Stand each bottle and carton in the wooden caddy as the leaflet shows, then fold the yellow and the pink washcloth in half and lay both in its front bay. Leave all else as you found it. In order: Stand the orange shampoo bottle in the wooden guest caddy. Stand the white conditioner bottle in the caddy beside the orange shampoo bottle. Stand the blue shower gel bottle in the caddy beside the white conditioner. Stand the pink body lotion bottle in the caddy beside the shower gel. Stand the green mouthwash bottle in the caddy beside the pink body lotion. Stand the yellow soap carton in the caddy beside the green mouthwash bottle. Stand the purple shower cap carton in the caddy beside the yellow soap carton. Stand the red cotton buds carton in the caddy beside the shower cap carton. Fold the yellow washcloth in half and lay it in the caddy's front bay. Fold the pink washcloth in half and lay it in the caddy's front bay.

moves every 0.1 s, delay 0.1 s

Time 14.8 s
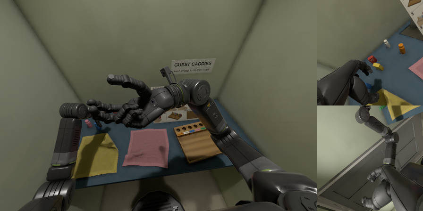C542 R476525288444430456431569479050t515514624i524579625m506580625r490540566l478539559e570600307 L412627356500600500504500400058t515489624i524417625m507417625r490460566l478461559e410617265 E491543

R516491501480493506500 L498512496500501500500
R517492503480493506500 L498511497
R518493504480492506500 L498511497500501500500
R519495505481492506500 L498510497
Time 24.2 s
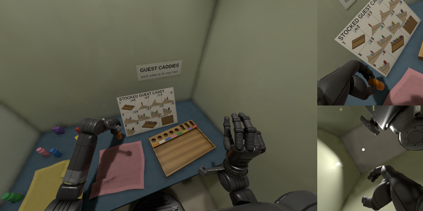C542 R554559302498445584484418446050t515514624i524579625m506580625r490540566l478539559e577619203 L439639341499600501487501401015t515470625i524439626m506440625r490459557l478459552e419627251 E491543

L556498485499510499500r500499499l500499499e514504501
L559497494499510499500e509499512
L558497501500510500500e503493521
L559497507500509500500r499499499e502489529
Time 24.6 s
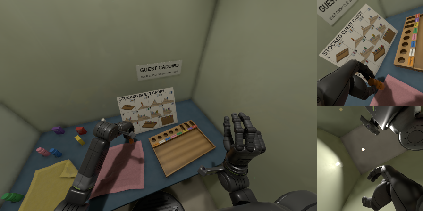C542 R554559302498445584484418446050t515514624i524579625m506580625r490540566l478539559e577619203 L458638337500600500476500403015t515470625i524439626m506440625r490458557l478458551e422628252 E491543

L559498511500509500500e501485536
L559497512500509499500e500481541
L555499512500509499500e500478541
L541507509500507499500e500482529
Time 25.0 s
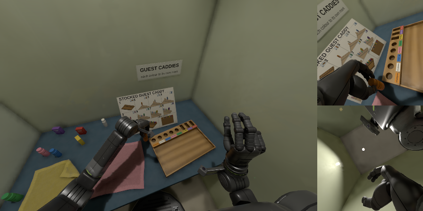C542 R554559302498445584484418446050t515514624i524579625m506580625r490540566l478539559e577619202 L481637340500600500464500407015t515470625i524439626m506440625r490458556l478458551e423623264 E491543

L525516506e502491513
L510515503
L503507501500501499500
hold
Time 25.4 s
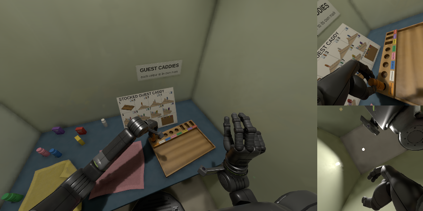C542 R554560302498445584484418446050t515514624i524579625m506580625r490540566l478539559e577619202 L490642342500600500460500408015t515470625i524439626m506440625r490458556l478458551e423619272 E491543

hold
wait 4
L498500501
hold
hold
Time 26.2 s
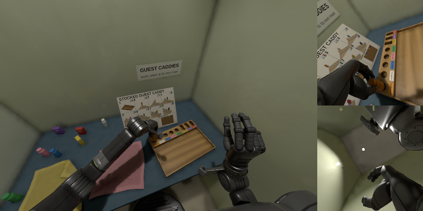C542 R554560302498445584484418446050t515514624i524579625m506580625r490540566l478539559e577619202 L490642342500600500459500409015t515470625i524439626m506440625r490458556l478458551e423619272 E491543

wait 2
L499501500
L499502500500500499500
L499503500499500498500
L499503501
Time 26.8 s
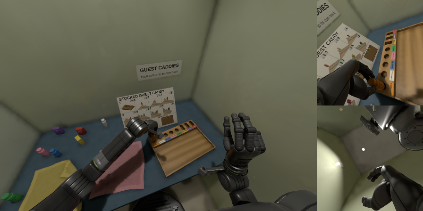C542 R554560302498445584484418446050t515514624i524579625m506580625r490540566l478539559e577619202 L490642342500600500459500409015t515470625i524439626m506440625r490458556l478458551e423619271 E491543

L499504501
L500505501
L500506501
L499506501
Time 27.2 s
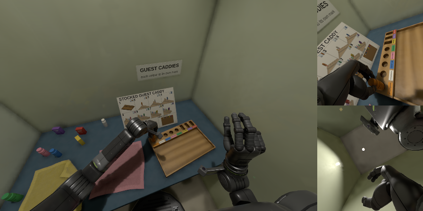C542 R554560302498445584484418446050t515514624i524579625m506580625r490540566l478539559e577619202 L490644342502600499459500409015t515470625i524439626m506440625r490458556l478458551e423619270 E491543

L499505500
L499505500
L499506500
L499506501
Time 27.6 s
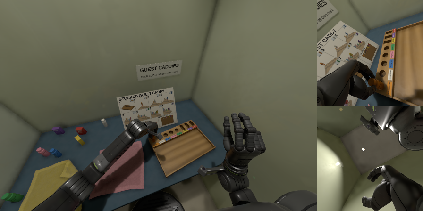C542 R554560302498445584484418446050t515514624i524579625m506580625r490540566l478539559e577619202 L490646342502600499459500409015t515470625i524439626m506440625r490458556l478458551e423620269 E491543

L499506501
L499506501
L500506500
L500505500
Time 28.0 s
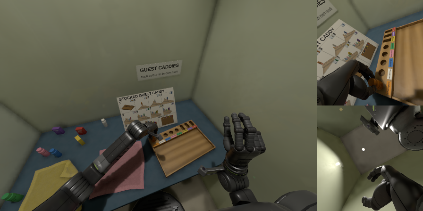C542 R554560302498445584484418446050t515514624i524579625m506580625r490540566l478539559e577619202 L490649343502600499459500409015t515470625i524439626m506440625r490458556l478458551e423620269 E491543

L499505500
L499505501
L499504501
L499499500
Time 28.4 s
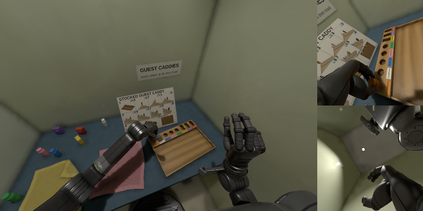C542 R554560302498445584484418446050t515514624i524579625m506580625r490540566l478539559e577619203 L490650343502600500459501409015t515470625i524440626m506441625r490458556l478458551e423621268 E491543

hold
L499500501
hold
hold
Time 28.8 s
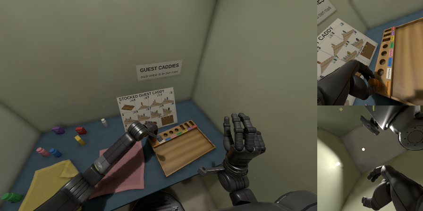C542 R554560302498445584484418446050t515514624i524579625m506580625r490540566l478539559e577619202 L490650342502600500459500409015t515470625i524439626m506441625r490458556l478458551e423621268 E491543

hold
L499499501t500493498i499505498m500502499
Lt500499500i500501500m500501500
L499498501t500501500i500499500m500499500
Lt500501500i500498500m500498500
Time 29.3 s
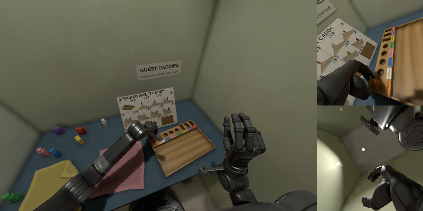C542 R554560302498445584484418446050t515514624i524579625m506580625r490540566l478539559e577619202 L490650343502600499459500409017t515471625i524439626m506440625r490458556l478458551e423621268 E491543

L499498501t500501500i500498500m500498500
L499498501t500502500i500497500m500497500
Lt500506500i500492500m500492500r500501502l500501502
L499496500t500511500i500488500m500487500r500501504l500501503
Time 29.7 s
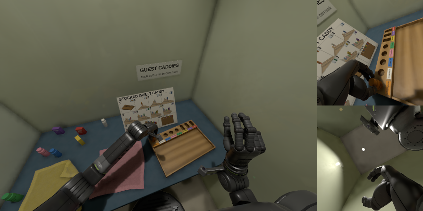C542 R554560302498445584484418446050t515514624i524579625m506580625r490540566l478539559e577619202 L490649343502600499459500409023t515474625i524436626m506437626r490458556l478458551e423620269 E491543

L499486500t500514500i500485500m500484500r501503505l501502505
L496474500500499499500t500512500i500487500m500486500r500501506l501501503
L481471497500498499500t500507499i500492499l500500503
L462477493500496500500r500499503l500500502
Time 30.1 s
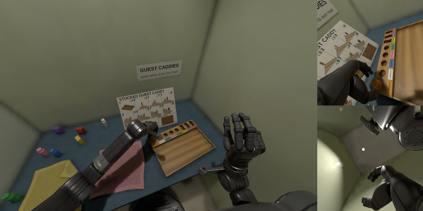C542 R554560302498445584484418446050t515514624i524579625m506580625r490540566l478539559e577619202 L489645342502600500459501409052t515487625i524420626m506420626r490460562l478460556e423620270 E491543

L446488490500494501500r500500502
L441495489500493500500r500500502l501500501
L438499490500493500500
L438499493500493500500l500501501
